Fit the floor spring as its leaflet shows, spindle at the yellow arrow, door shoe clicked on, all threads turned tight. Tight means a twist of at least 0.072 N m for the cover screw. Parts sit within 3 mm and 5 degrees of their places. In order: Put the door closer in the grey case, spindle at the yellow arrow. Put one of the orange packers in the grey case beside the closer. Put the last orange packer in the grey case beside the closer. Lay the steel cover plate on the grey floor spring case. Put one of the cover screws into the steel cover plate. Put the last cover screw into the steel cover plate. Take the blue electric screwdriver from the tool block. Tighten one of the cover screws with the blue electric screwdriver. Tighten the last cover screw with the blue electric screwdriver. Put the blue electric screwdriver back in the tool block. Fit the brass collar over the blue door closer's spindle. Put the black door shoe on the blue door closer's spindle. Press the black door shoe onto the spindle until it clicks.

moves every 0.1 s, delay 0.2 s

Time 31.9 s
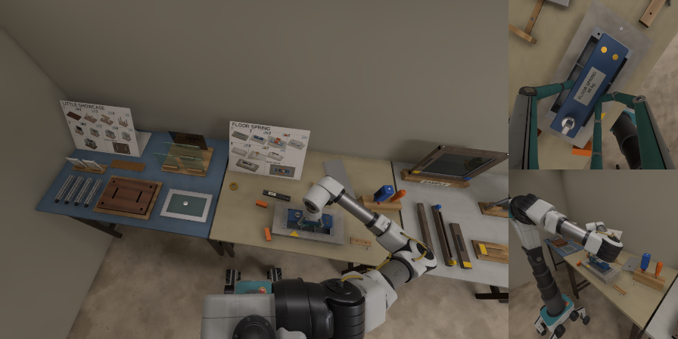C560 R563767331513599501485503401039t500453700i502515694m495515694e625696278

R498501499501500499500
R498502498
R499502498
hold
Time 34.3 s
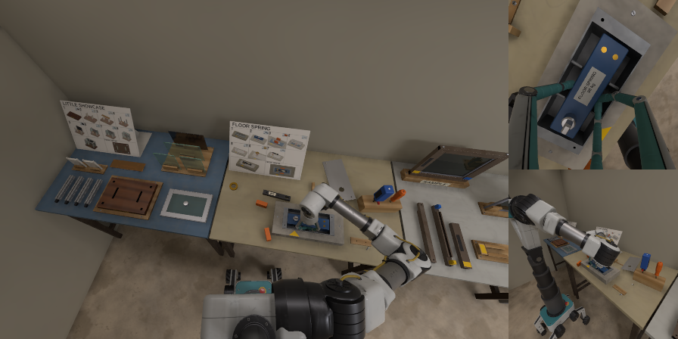C560 R563780332514599501485503401039t500453700i502515693m495515694e623701277

hold
R499499499500500500500t500547486i475475482m528478482
Rt500520497i489489494m511489494
Rt500499500i501500500m499500500
Rt500498500i502500500m498500500
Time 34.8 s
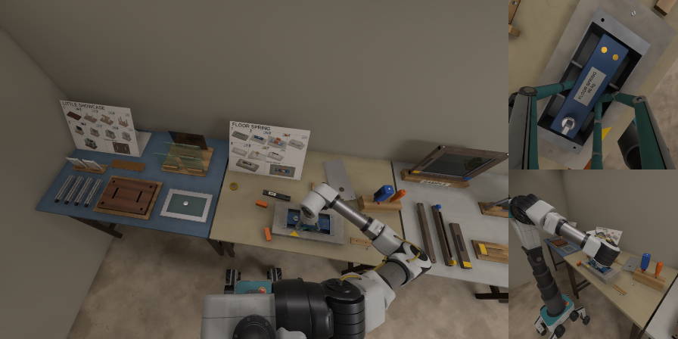C560 R563781332513599501485503401040t500453699i502516693m495516694e624701277

Rt500498500i502500500m498500500
Rt500499500
hold
hold
hold
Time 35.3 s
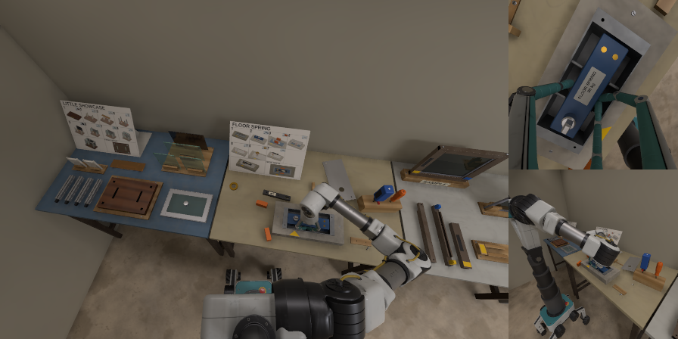C560 R564781332513599501485503401045t500449700i505517694m492517695e624701277

Rt500501500i500499500
R500499499
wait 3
R499485499
R497471500501500500500
R488458504504501503500m501500500
R476454507507502506500t500501500i505500501m496500501
